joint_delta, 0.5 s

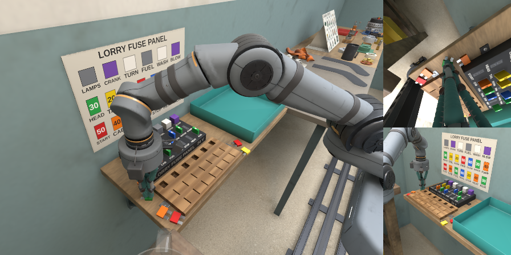R joints -1 -38 58 62 -19 70 -79, 585 309 20, 0 -1 -100, 99 16 -1, 2. Torso joints 726. Base. Camera 265 519 542, 50 -62 -61, -76 -65 3

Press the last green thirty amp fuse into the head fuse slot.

R499496506495502501951498 T499 B500500500
